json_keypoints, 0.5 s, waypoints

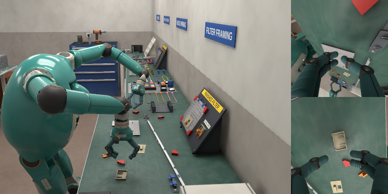R 377 -340 78, 0 1 -100, -97 25 0, 49, tips 0 -35 134, 12 31 131, -12 31 131. L 432 289 86, -34 -51 -79, 93 -8 -35, 6, tips 0 12 145, 12 -11 146, -12 -10 146. Base. Camera 409 -1377 676, 6 95 -30, 100 -6 0
{"right": {"points": [376.7, -340.3, 198.0, 410.1, -348.0, 78.0, 343.7, -331.1, 78.0], "thumb": [0.0, -34.6, 133.9], "index": [11.5, 31.0, 131.2], "middle": [-11.5, 31.0, 131.2]}, "left": {"points": [472.5, 350.6, 180.1, 444.1, 287.8, 81.0, 420.1, 289.8, 90.0], "thumb": [0.0, 12.1, 145.2], "index": [11.5, -11.0, 146.1], "middle": [-11.5, -10.4, 146.4]}, "base": [0.0, 0.0, 0.000]}

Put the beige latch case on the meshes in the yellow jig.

{"right": {"points": [367.8, -352.7, 168.7, 394.8, -354.9, 48.9, 342.1, -350.0, 48.6], "thumb": [0.0, -23.4, 130.1], "index": [11.5, 21.0, 128.0], "middle": [-11.5, 21.0, 128.0]}, "left": {"points": [494.9, 347.6, 185.6, 474.3, 300.8, 76.3, 453.3, 315.2, 77.0], "thumb": [0.0, 11.4, 145.8], "index": [11.5, -11.1, 146.1], "middle": [-11.5, -10.8, 146.6]}, "base": [0.0, 0.1, 0.000]}
